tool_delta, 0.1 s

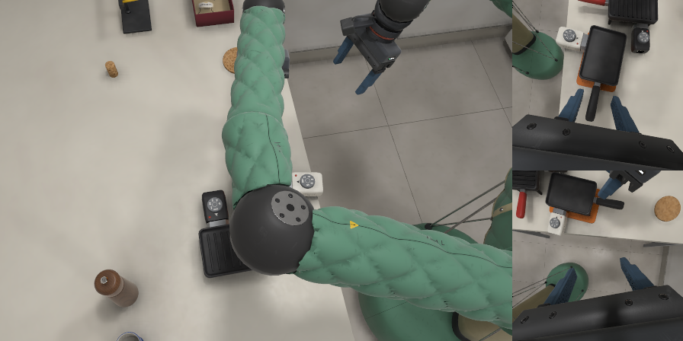R 241 812 592, -27 95 -14, -48 -1 88, 79. L 49 880 555, 3 89 -45, -100 2 -3, 50. Camera 1017, 4 92 40, 100 -4 0

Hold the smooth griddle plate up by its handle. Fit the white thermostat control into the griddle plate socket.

R500501501500500500500 L504499490500496500500
